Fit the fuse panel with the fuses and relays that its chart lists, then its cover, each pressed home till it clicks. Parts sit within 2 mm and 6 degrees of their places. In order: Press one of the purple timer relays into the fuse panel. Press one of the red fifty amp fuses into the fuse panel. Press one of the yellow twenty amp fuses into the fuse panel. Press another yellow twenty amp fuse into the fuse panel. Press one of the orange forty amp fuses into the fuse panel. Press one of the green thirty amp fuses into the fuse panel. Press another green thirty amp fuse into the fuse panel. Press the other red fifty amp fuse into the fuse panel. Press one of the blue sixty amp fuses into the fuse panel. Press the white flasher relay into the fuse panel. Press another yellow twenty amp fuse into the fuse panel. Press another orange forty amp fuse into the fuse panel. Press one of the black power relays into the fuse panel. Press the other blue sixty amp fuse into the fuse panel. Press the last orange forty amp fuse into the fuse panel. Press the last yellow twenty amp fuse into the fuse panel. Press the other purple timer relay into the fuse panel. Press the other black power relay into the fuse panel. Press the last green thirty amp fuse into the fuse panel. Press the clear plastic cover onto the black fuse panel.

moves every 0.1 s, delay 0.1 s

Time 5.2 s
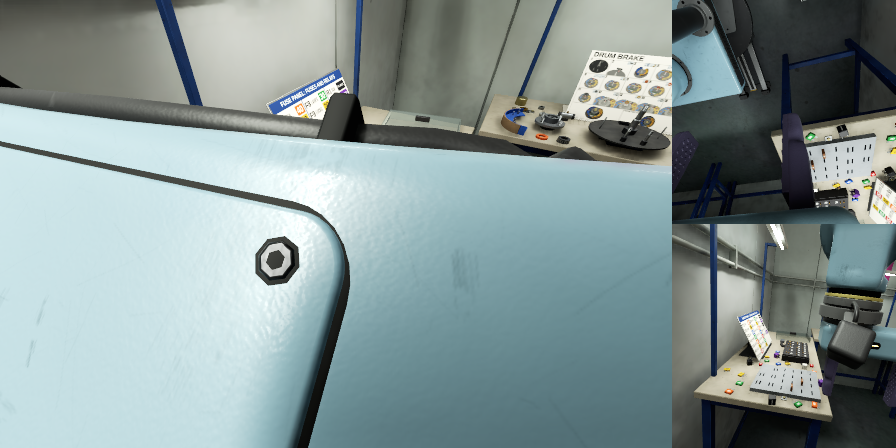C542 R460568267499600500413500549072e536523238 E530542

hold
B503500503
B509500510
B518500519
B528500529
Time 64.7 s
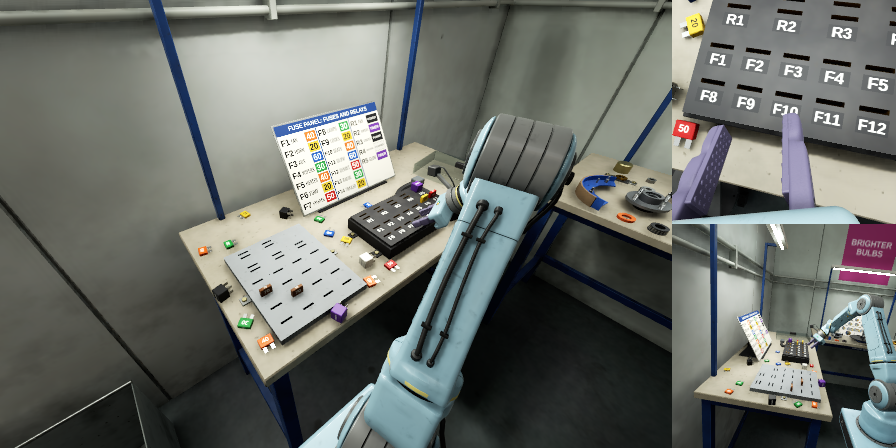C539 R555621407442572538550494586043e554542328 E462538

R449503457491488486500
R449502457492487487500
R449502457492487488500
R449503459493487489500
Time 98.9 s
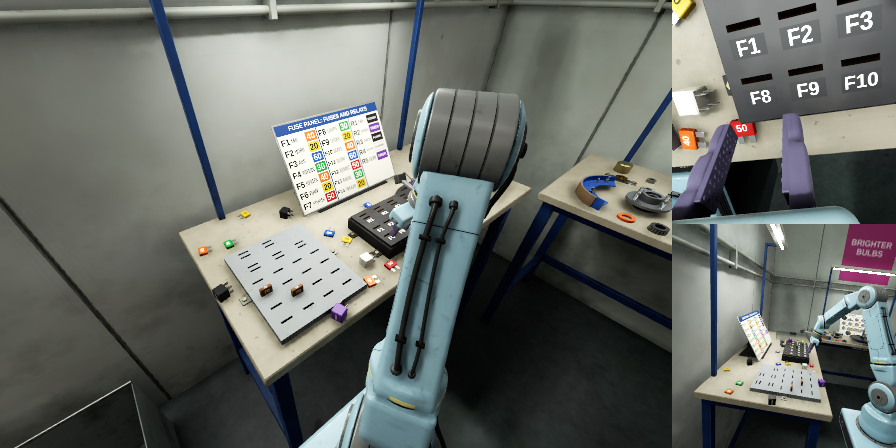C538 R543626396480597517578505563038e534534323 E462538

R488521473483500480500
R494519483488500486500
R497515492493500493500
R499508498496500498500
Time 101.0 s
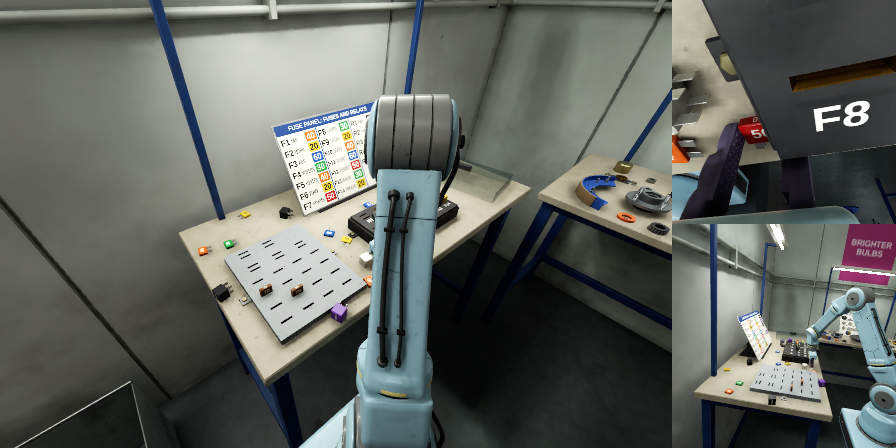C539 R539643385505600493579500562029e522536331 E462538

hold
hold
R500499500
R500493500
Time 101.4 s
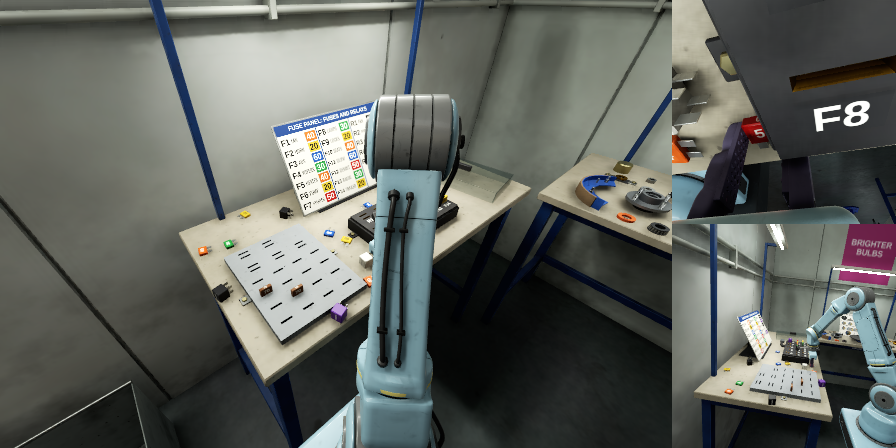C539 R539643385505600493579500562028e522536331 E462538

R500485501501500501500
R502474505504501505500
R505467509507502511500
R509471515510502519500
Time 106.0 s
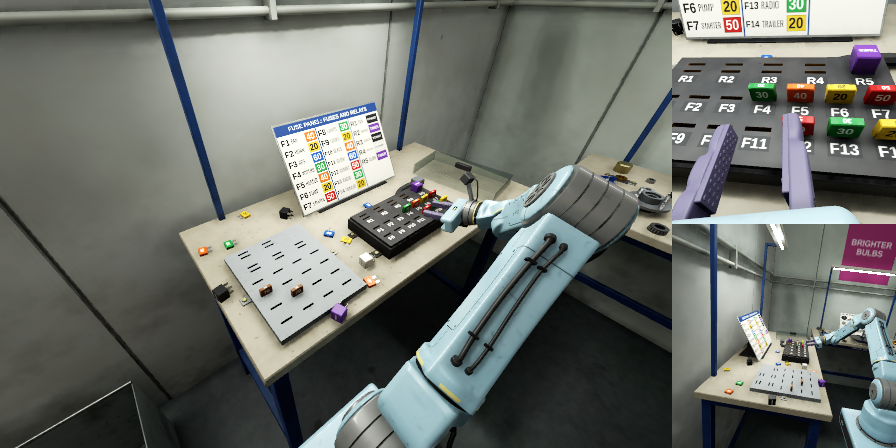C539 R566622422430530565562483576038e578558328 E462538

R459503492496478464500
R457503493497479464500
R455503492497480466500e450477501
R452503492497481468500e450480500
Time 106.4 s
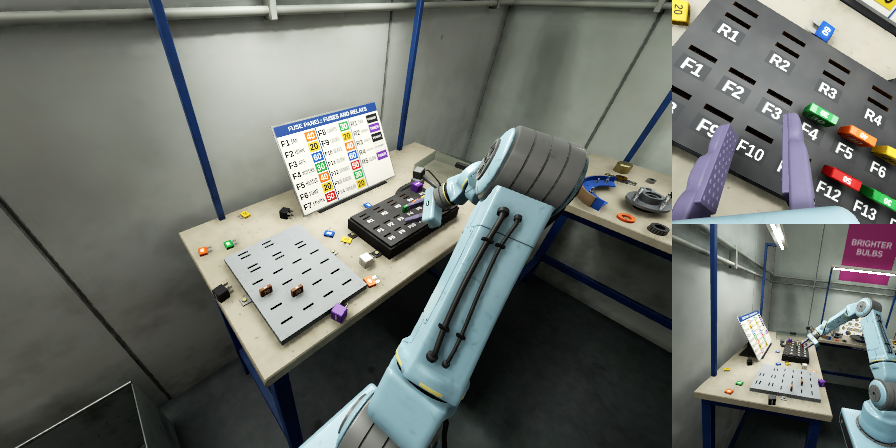C539 R549623418440569540519464591038e557546331 E462538

R449504493499481469500
R448504494501480471500
R449505494504478473500
R450505495507476474500
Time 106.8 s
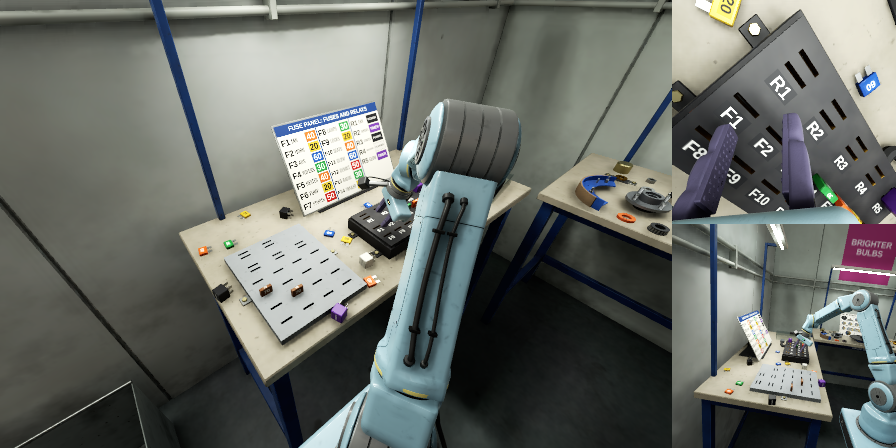C539 R527624415469592525474466590038e536538331 E462538

R454506496510474474500
R456506498511473474500
R462507498511474476500
R466507499511475478500
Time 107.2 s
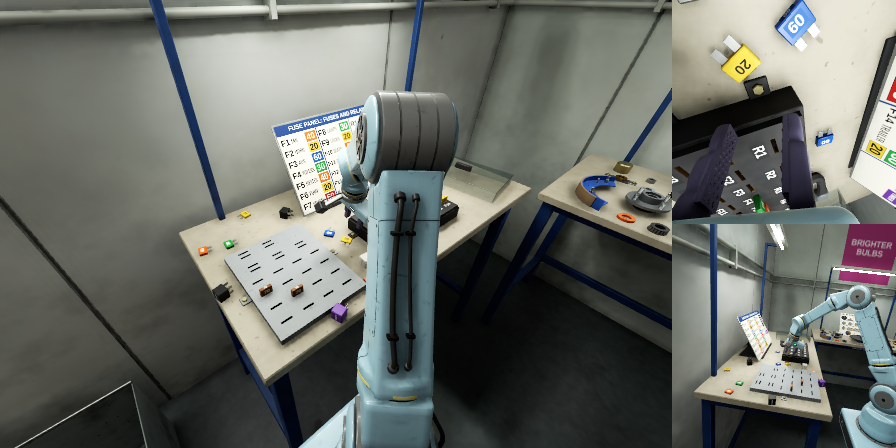C539 R506627413496595532430474567038e517535329 E462538

R470509499509477480500
R473513499507478481500
R479514499504483486500
R490511499502492493500
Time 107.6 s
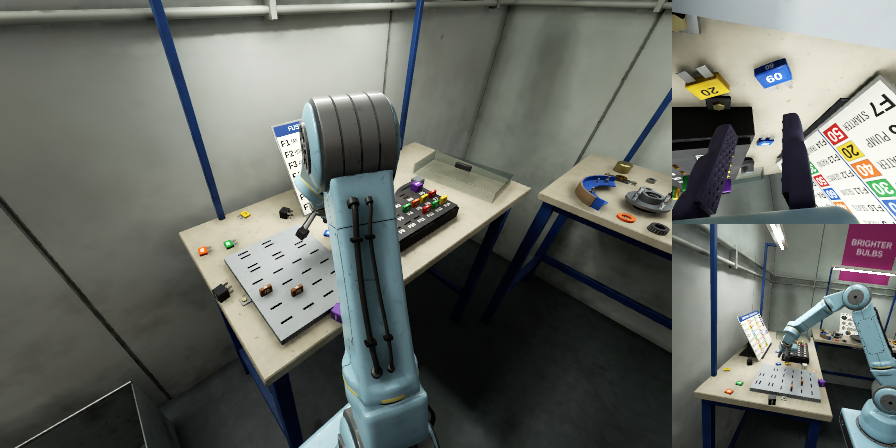C539 R492631413510588546406494533038e502536327 E462538

R498507500500498497500
R499503500
R500501500500500500500
hold
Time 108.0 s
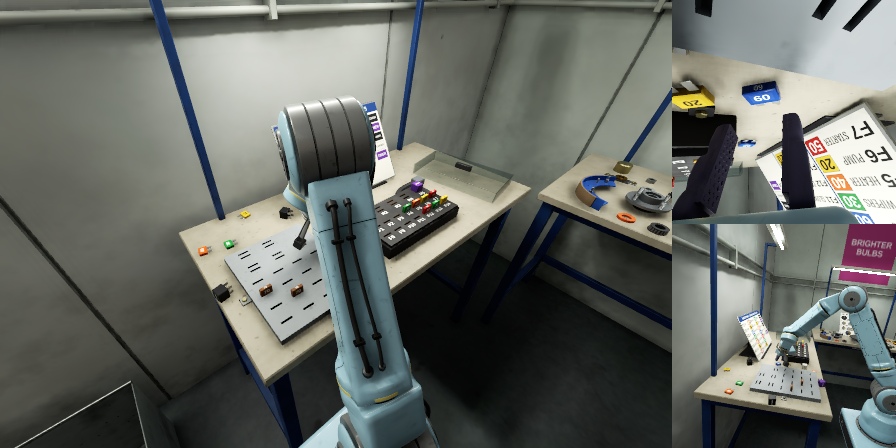C539 R490634412513587548403500526038e497537328 E462538

R500500500
R500504501500501500500
R501511503500502500500
R501515505
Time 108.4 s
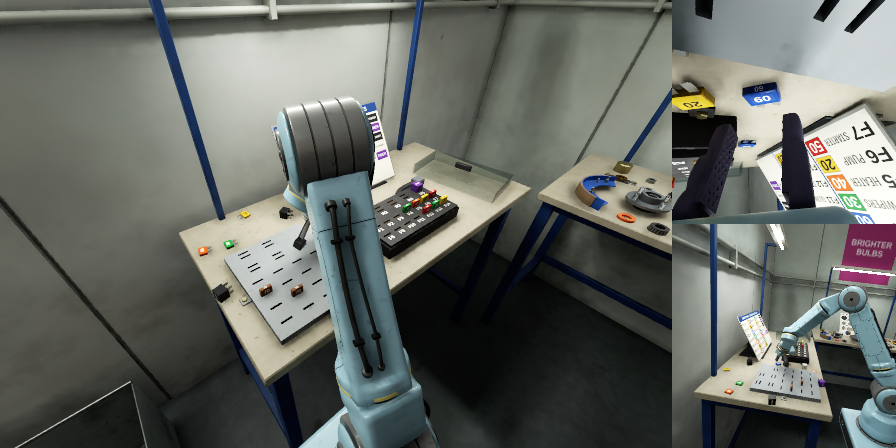C538 R490635413513587548404500527038e496537328 E462538

R501515505500501500500
R501512503
R500508502
R501504501
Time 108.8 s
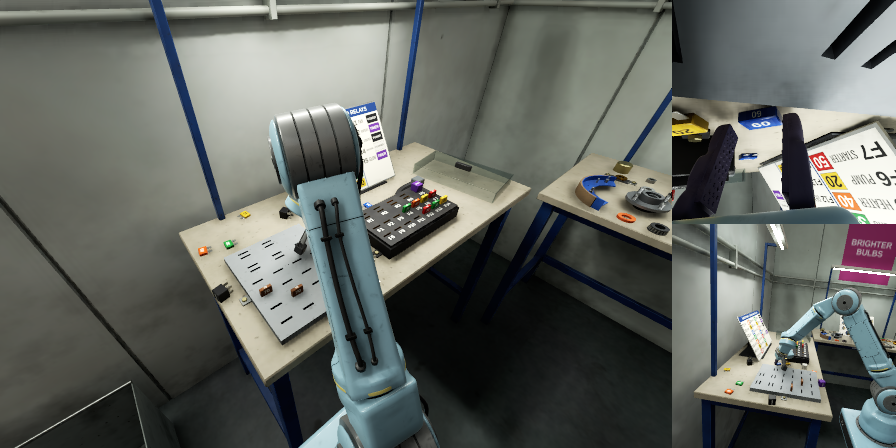C539 R490641414514587548404500528038e493541332 E462538

hold
hold
R500500500500500500462
hold
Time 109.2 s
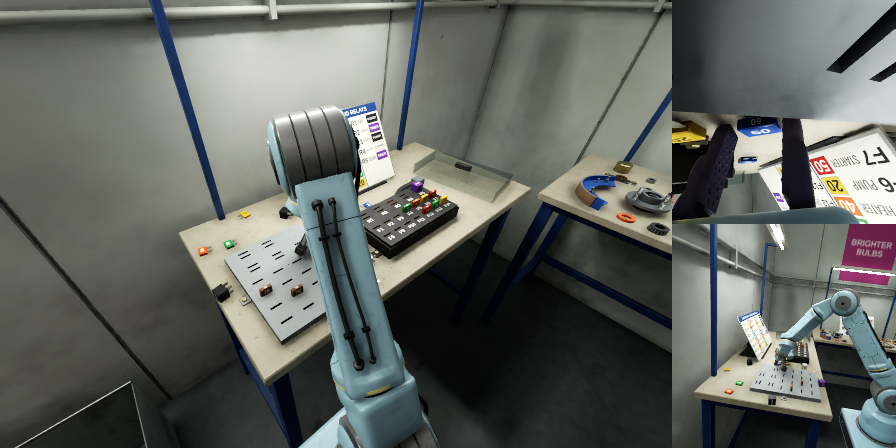C539 R490642415514587548404500528038e493541333 E462538

hold
hold
hold
hold
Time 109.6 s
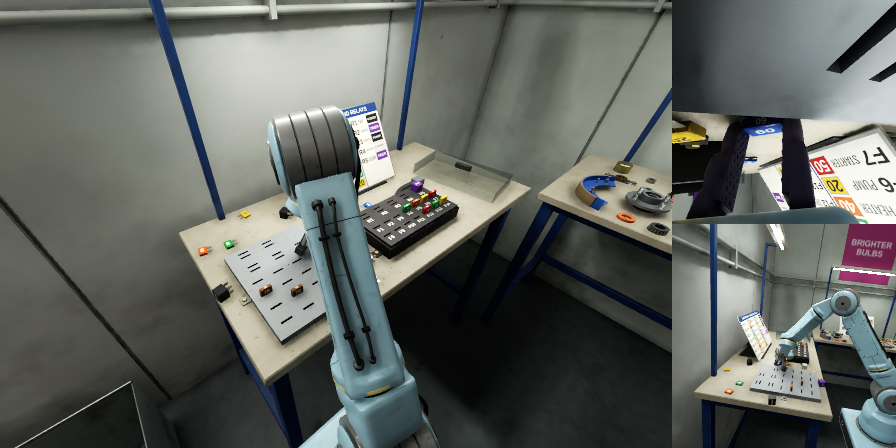C539 R490642415514587548404500528028e493541333 E462538

hold
R500496499
R500489499
R503478500500504503500e517491492
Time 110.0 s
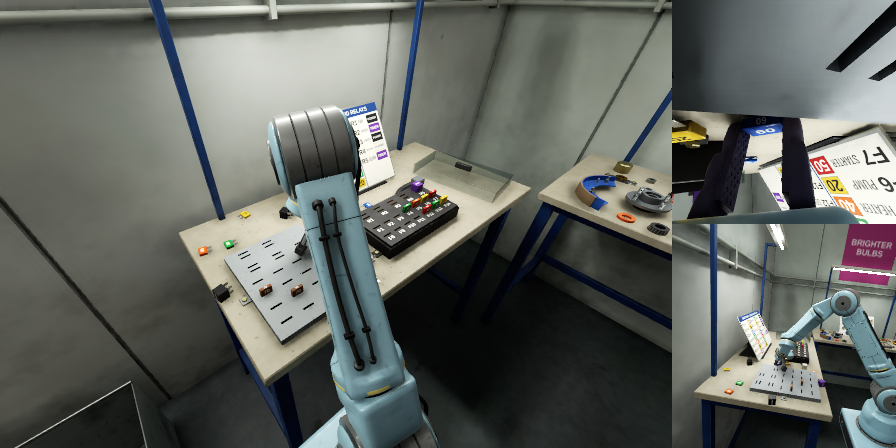C539 R490642414514587548404500528028e493541333 E462538

R507468501500509507500e526487488
R515467502497518513500
R523475502493529519500
R529484502490534524500
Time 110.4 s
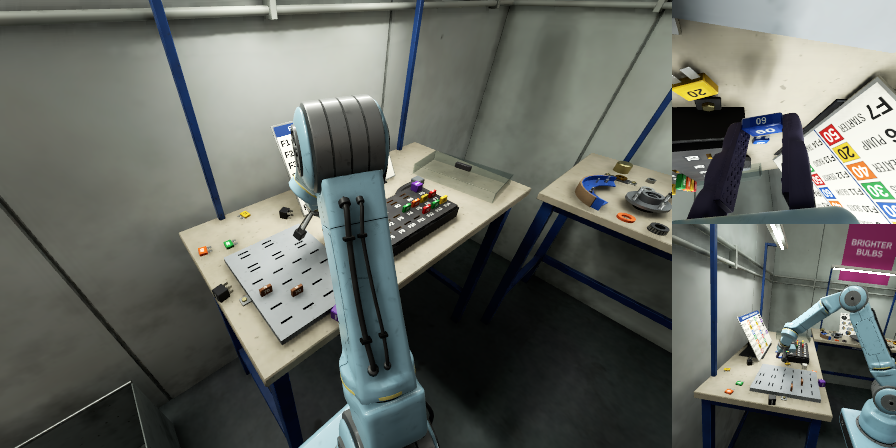C538 R494630415512589545410490542028e503536329 E462538

R531489502490535526500
R535491504490534527500
R539492505491532527500
R543493506493531529500
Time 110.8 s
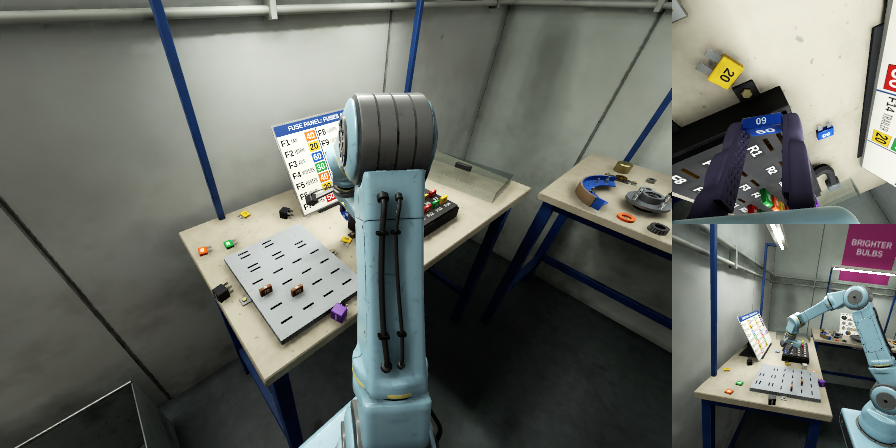C539 R507624416495596528451473583028e516536330 E462538

R545494507496529531500
R543496508499527532500
R540497508500528533500
R536497508501529532500
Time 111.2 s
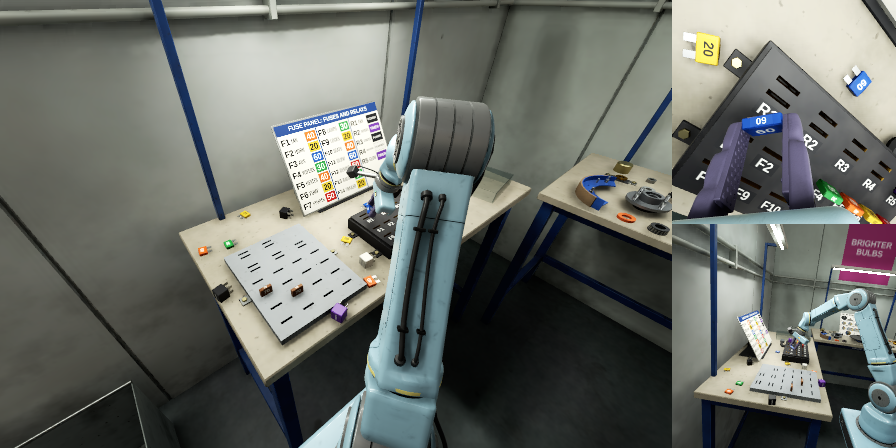C539 R526621419464588531507470595028e534539332 E462538

R534498508502530532500
R530500508502529531500
R527501507503528529500e531508494
R520502505503522522500e524507494
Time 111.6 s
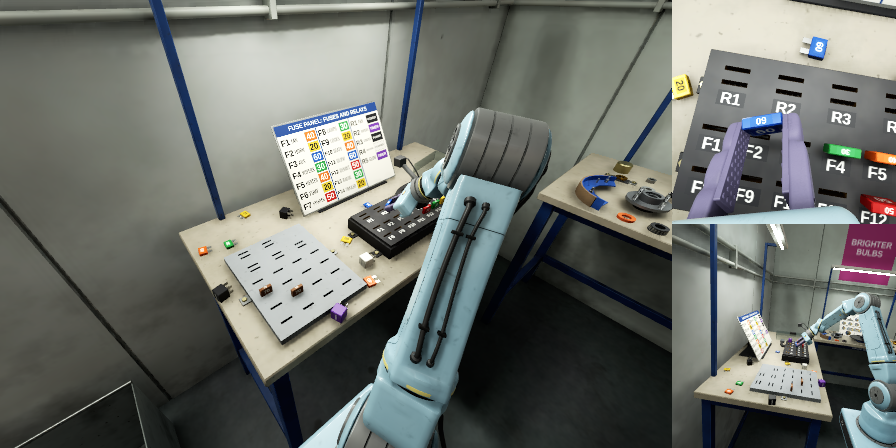C539 R541620423445565553559485579028e549542331 E462538

R514504503501514514500
R506504502500507507500
hold
hold
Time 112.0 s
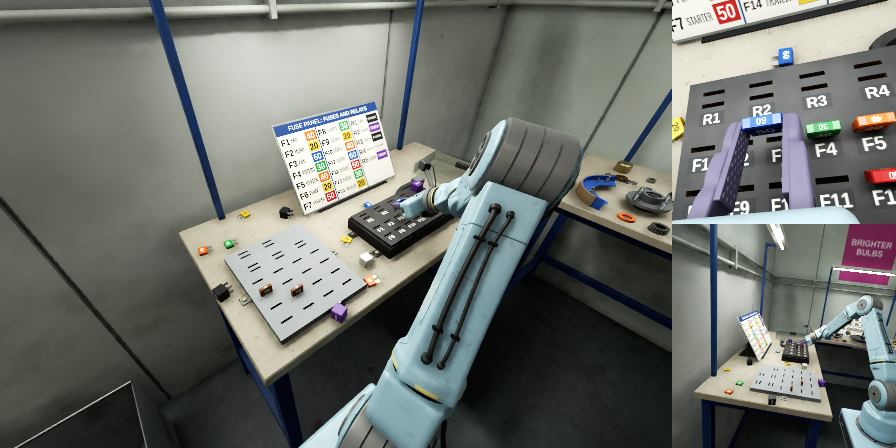C539 R547621424446550568578500563028e556544329 E462538

R499501501500500500500
hold
R500500500
R500503500499500499500
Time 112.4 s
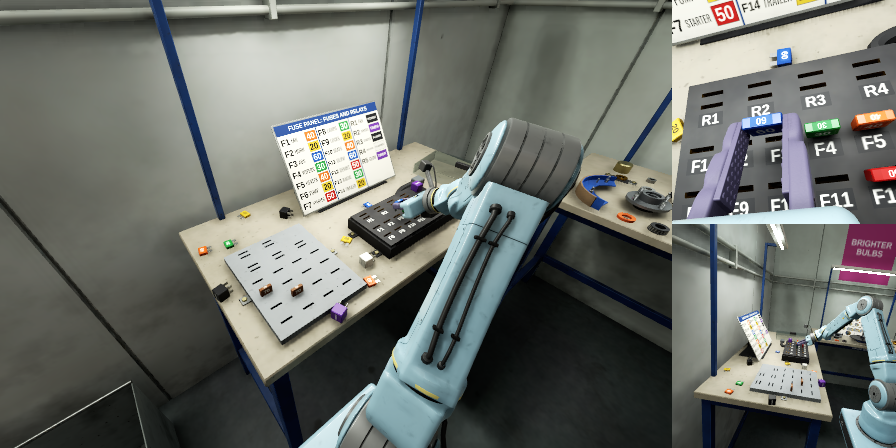C539 R547621425446550568578500562028e556545329 E462538

R500508500498500498500
R500511500498500498500
R500512500
R500512500
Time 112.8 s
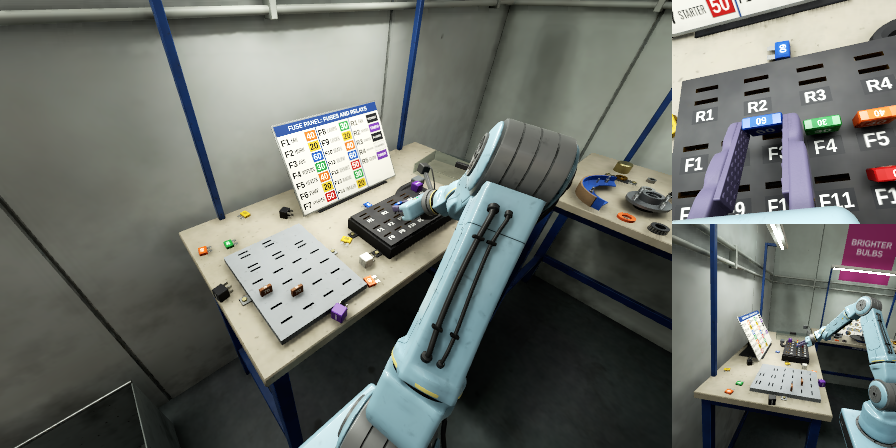C539 R548624424447552567578500562028e556545331 E462538

R499512500
R500511500
R500512500498500499500
R500511500
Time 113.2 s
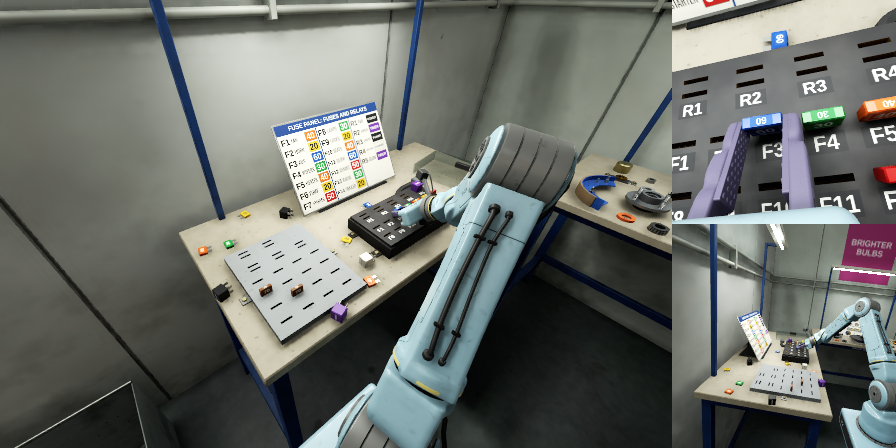C538 R547628425447552567578500562028e558547333 E462538

R500510500498500498500
hold
hold
R500503500499500499500
R500500500500500500510
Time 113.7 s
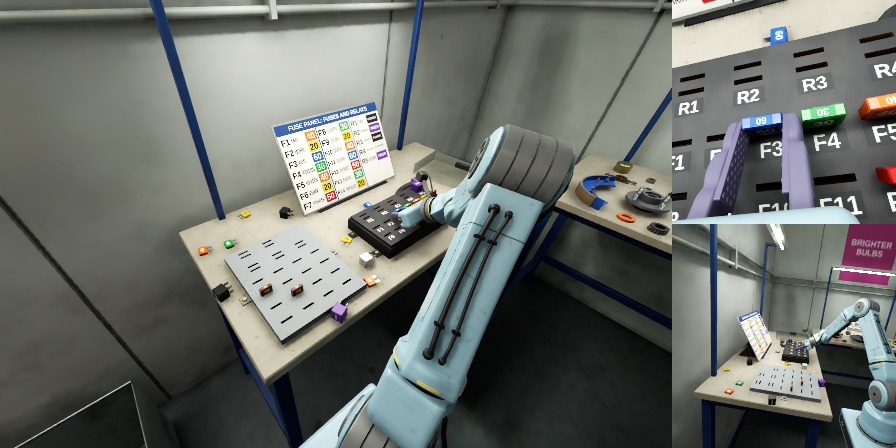C538 R548629425447553567578500562028e558548333 E462538

R500499500
hold
hold
hold
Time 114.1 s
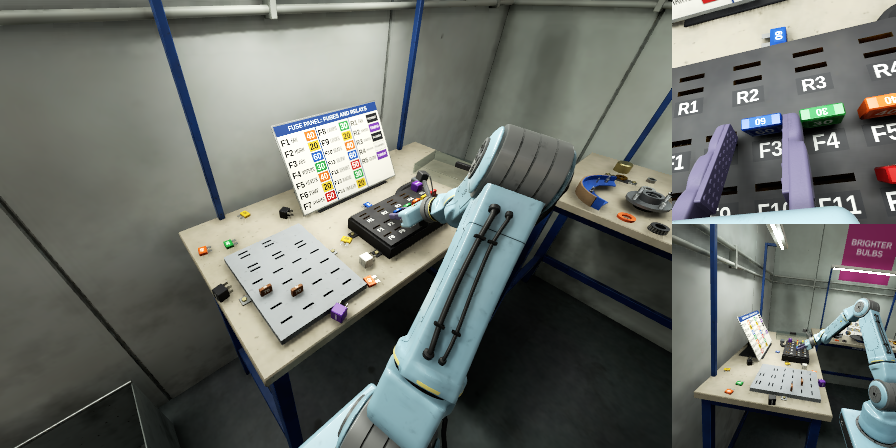C539 R548629425447553567578500562038e558548333 E462538

R502494497
R504488494500499499500
R502483488499494492500
R496483483497488484500
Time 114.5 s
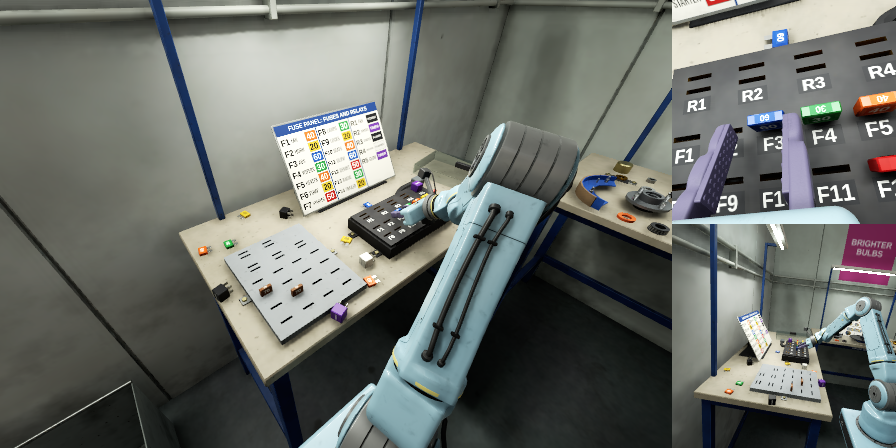C539 R549626423447554566577499564038e557546331 E462538

R487488478495481476500
R481496476493476469500
R476500474492474466500
R474501472491475466500
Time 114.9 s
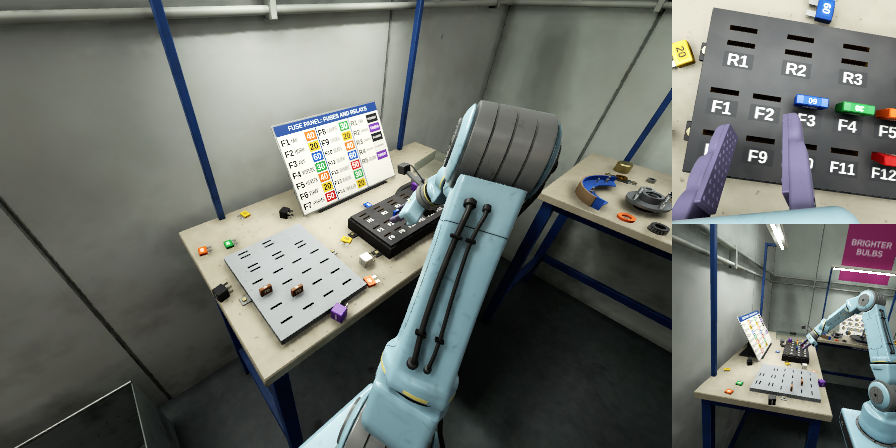C539 R542621413456578545550479584038e546538326 E462538

R471503469491476467500
R468505468492475468500
R467506469495474468500
R470507473497473469500
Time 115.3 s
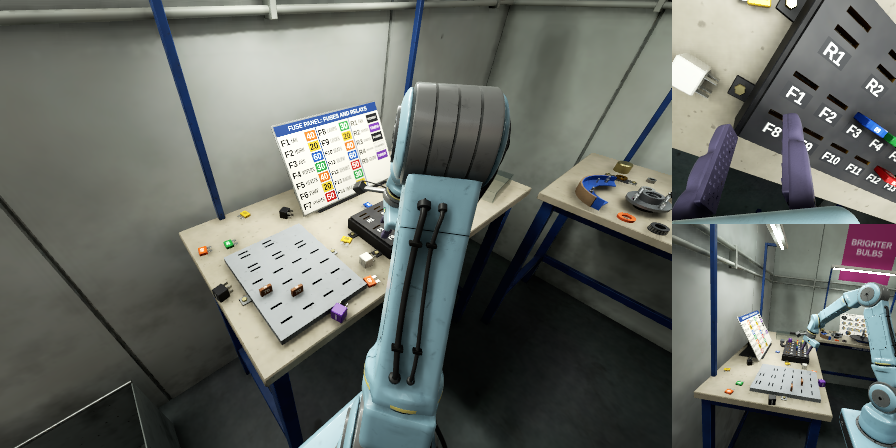C539 R529623399487596524502476597038e528531320 E462538

R475508477499473470500
R479510482501473472500
R481513484500474474500
R484516487499477477500e481501501
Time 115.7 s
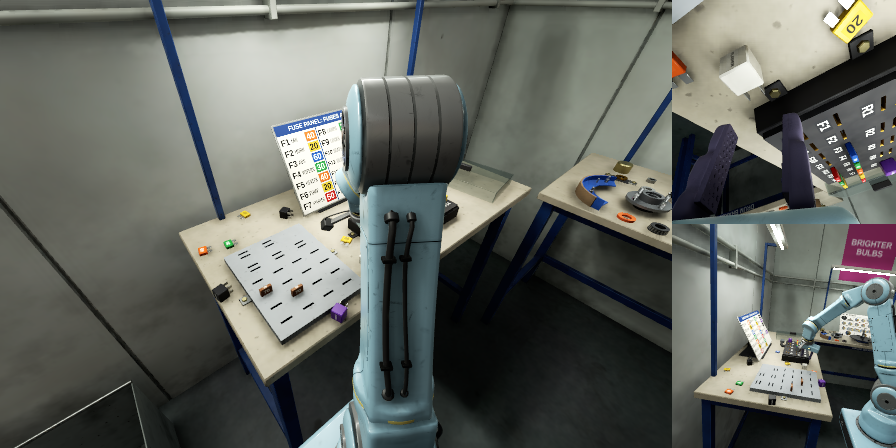C539 R519627390520595526455486588038e514528313 E462538

R489515492498483483500e487502506
R495512496498492491500
R498508498498497497500
hold
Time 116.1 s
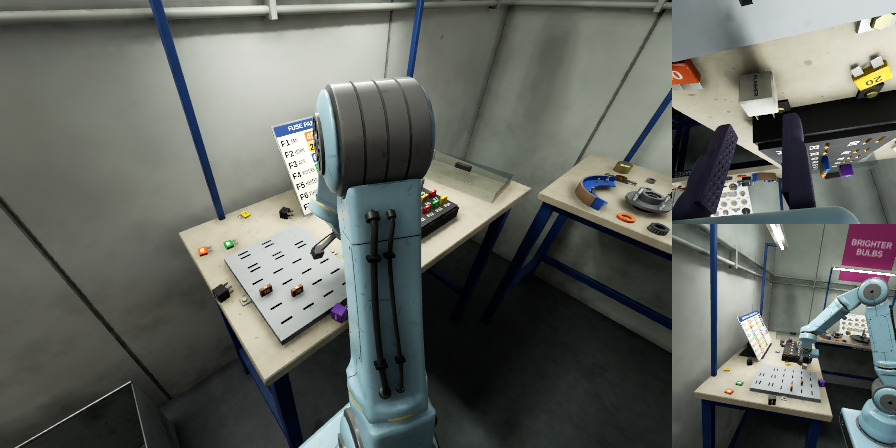C539 R515633386533590529436499577038e508529315 E462538

R500500499500500500500
hold
hold
R502507501500505500500
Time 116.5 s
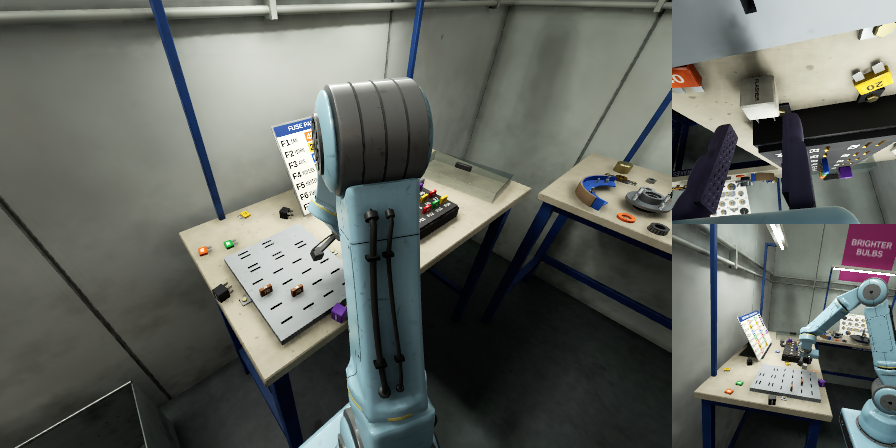C539 R515633386533590528436500576038e508530315 E462538

R504514502500509500500
R503516502500507500500
R503514501500504500500
R502510501
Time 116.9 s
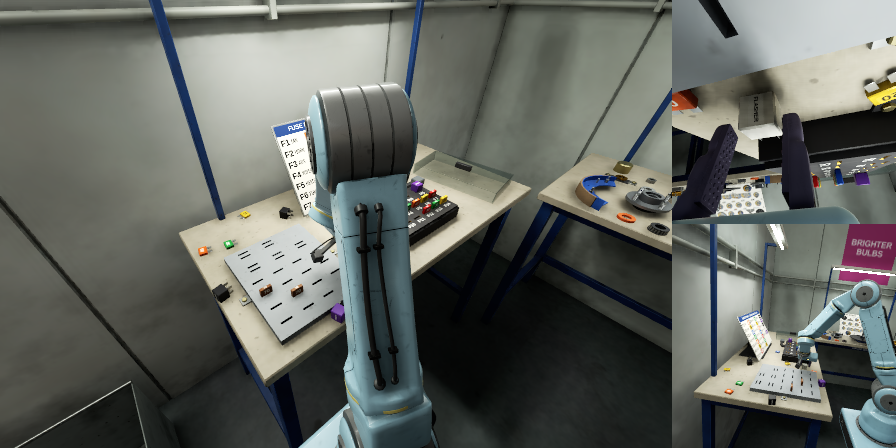C539 R516638387536590525443500582038e506532320 E462538

R501507501
hold
R500501500
hold
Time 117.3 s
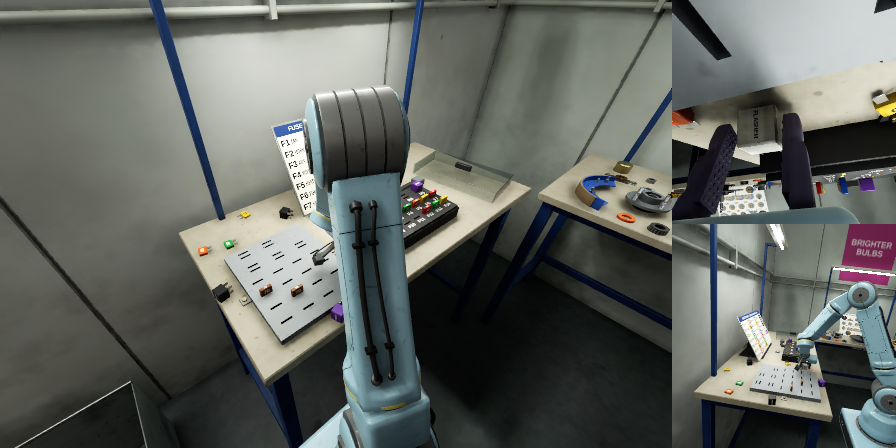C539 R517641387536590525444500583038e505533323 E462538

hold
R500500500500500500462
hold
hold
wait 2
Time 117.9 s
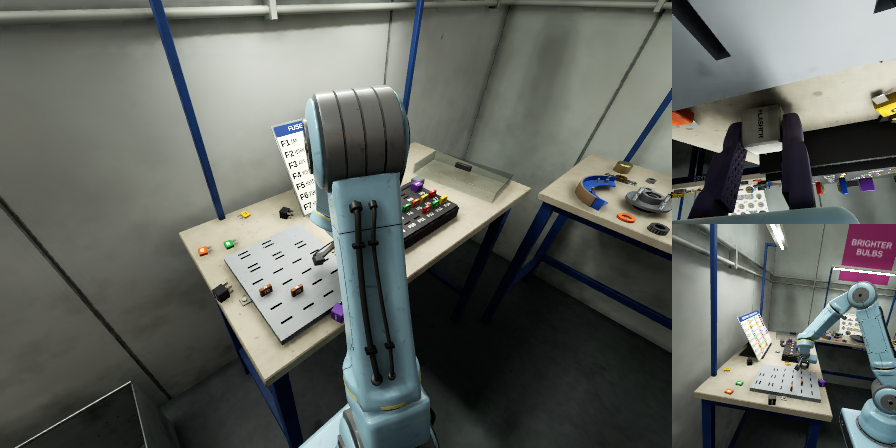C539 R517641387536590525444500583027e505533323 E462538

hold
R500496500
R500490500
R502480502499497498500
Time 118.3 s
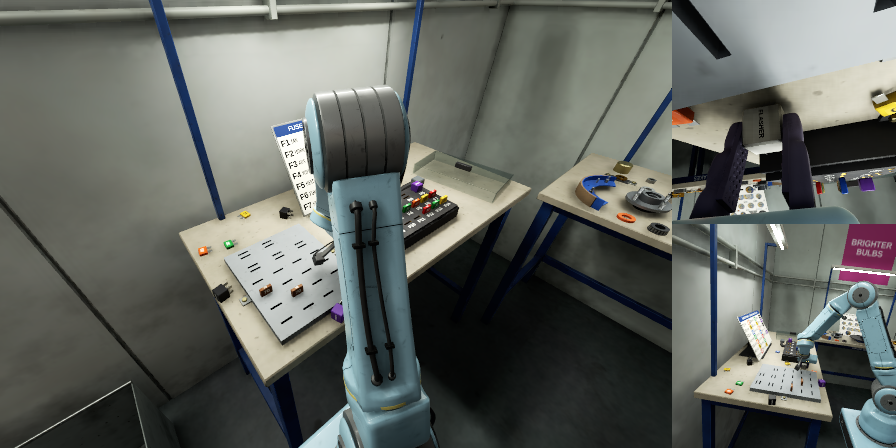C539 R517640387536590525444500583026e505533322 E462538

R504470506498491495500
R508469511493483491500
R514475517487473484500
R517484522482468480500
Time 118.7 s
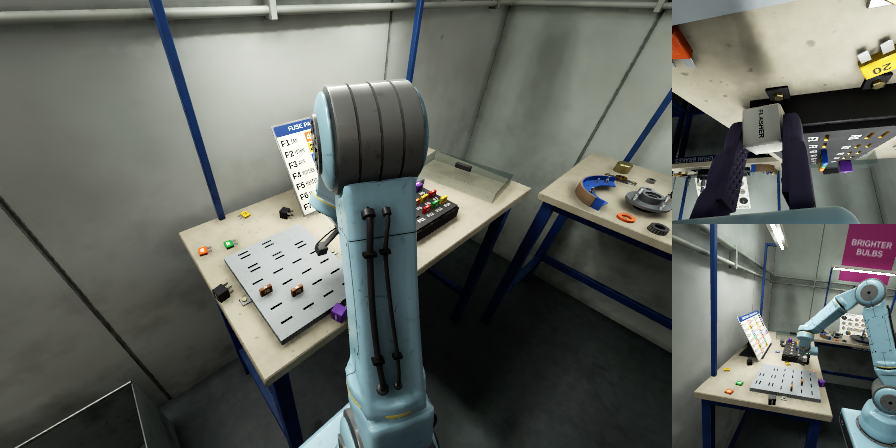C538 R519629390539588526433509574026e508530317 E462538

R517488523479467479500
R519490525478466479500
R520492527478466480500
R521493529479467480500
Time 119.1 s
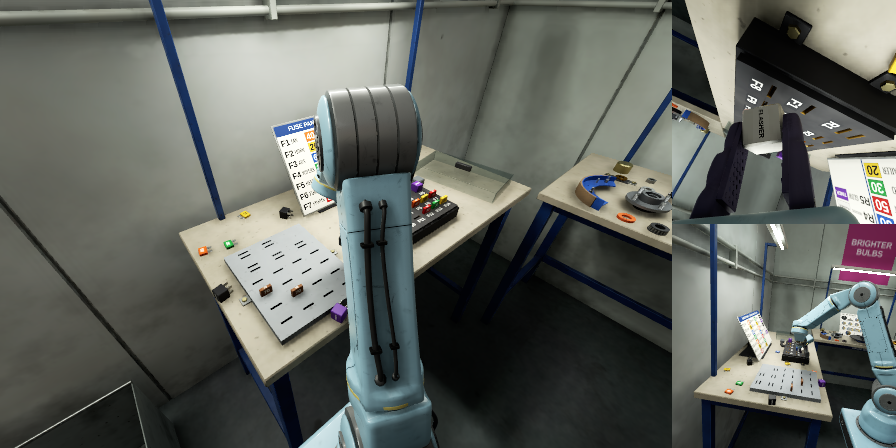C539 R526623400553581523416548525026e508533323 E462538

R523493533479468480500
R525493536480469480500
R527495539480469479500
R527496539479469478500
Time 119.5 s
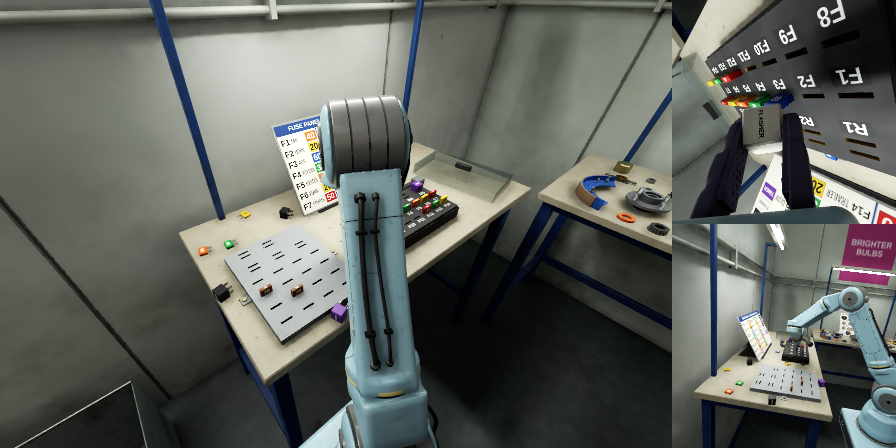C539 R536620414564572527436570468026e508538333 E462538

R525497537478470478500e506515522
R523498534478470478500e507515520
R520499531477470477500e504514517
R518500528476471476500e502512515
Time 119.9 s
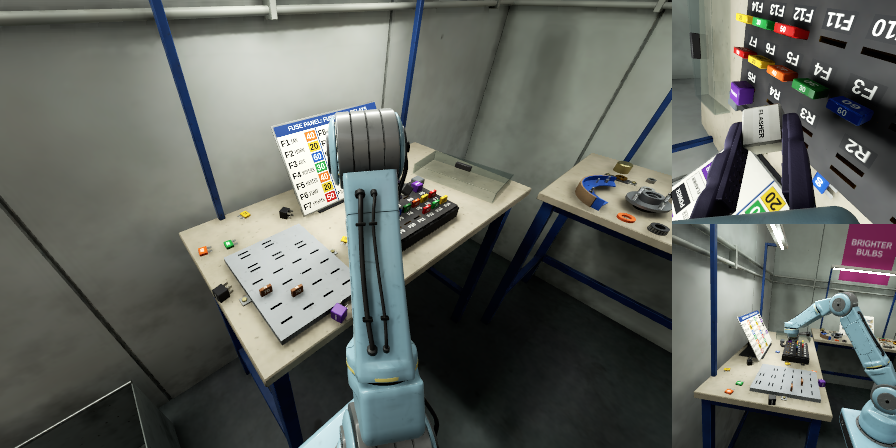C539 R547619430571560537485565425026e510545343 E462538

R516500525476472476500e502511514
R514502523476472476500e502510512
R512503521477474477500e502510511
R510504517481479481500e502509509
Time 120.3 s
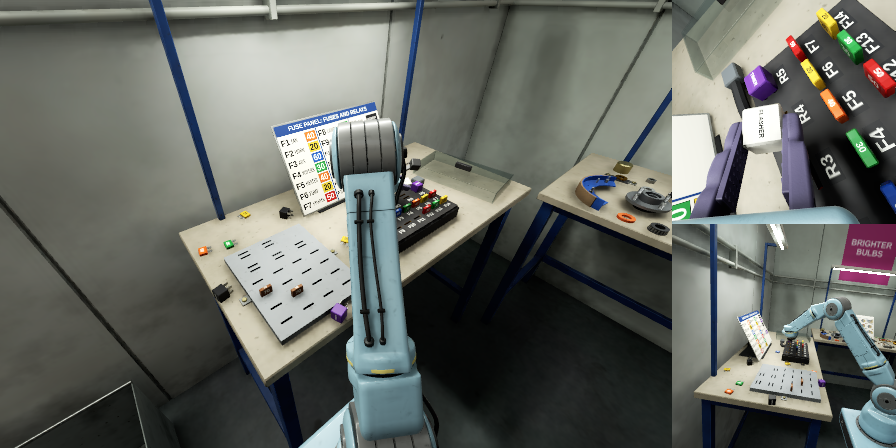C539 R555619442573549548539529413026e511550349 E462538

R507505511488486487500e502507506
R503503506494493493500e501504504
Re500501502
R500501500499499500500
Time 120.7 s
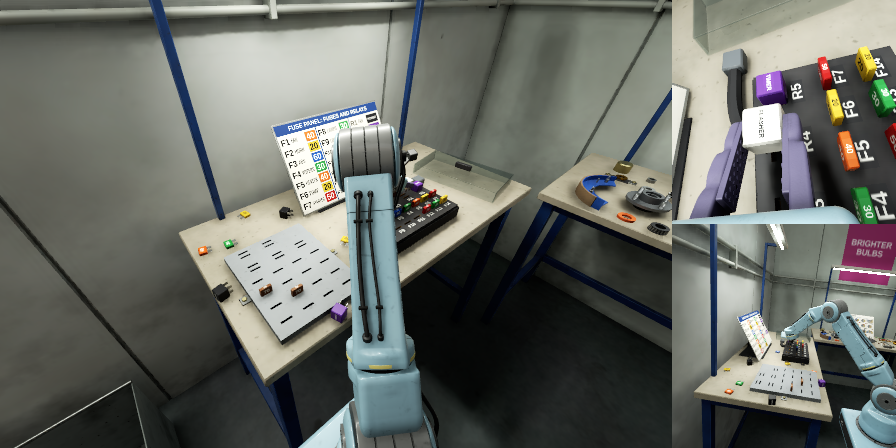C539 R558620447571544555561501421026e512553352 E462538

hold
R500500500
R499503500
R499509499501500501500
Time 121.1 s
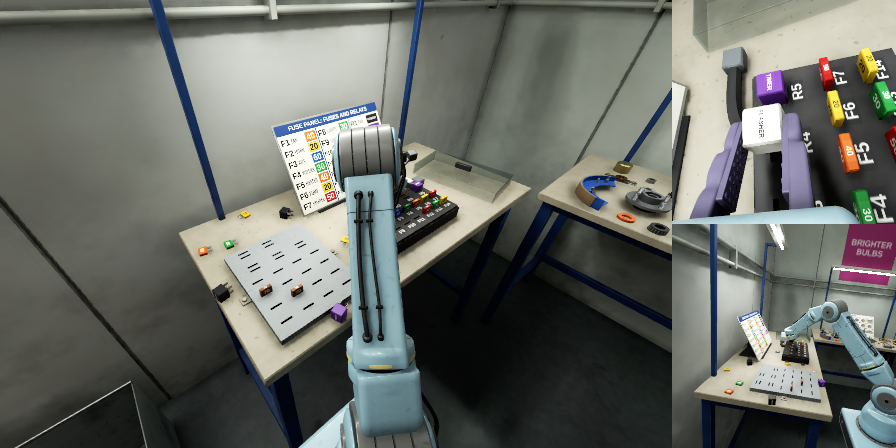C539 R558621447570544556562500422026e512553352 E462538

R499513499
R500512500500499500500
R500511500
R500511500
